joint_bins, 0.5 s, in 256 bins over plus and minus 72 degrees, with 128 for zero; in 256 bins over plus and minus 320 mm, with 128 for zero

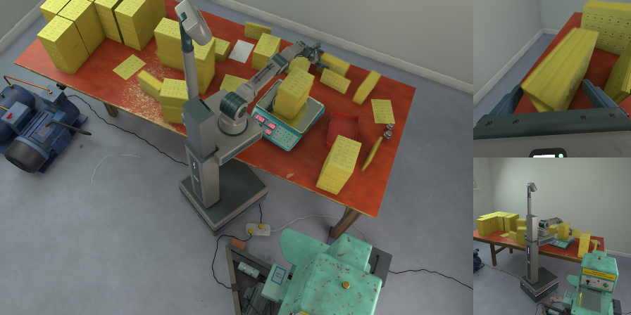R joints -12 88 14 35 87 -48 108, 886 82 93, 70 -49 -51, -58 -81 -1, 106. Torso joints 599. Base. Camera -645 -836 1940, 31 34 -89, 78 -62 3

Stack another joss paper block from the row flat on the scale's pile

127 131 130 121 130 127 123 172 128 128 128 128
